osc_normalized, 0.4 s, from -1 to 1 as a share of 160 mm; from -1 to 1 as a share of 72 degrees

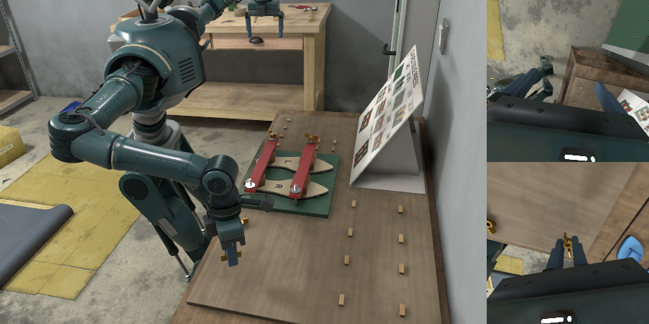R 329 -563 85, 0 0 -100, 40 -92 0, 17. L 305 400 287, 0 1 -100, 99 -12 -1, 110. Base. Camera 507 -1203 730, -17 83 -53, 99 15 -8

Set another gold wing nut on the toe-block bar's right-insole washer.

[0.322, 0.659, 0.245, -0.005, 0.000, -0.266, 0.85, 0.000, 0.000, 0.000, 0.000, 0.000, 0.000, -1.00, 0.000, 0.000, 0.000]
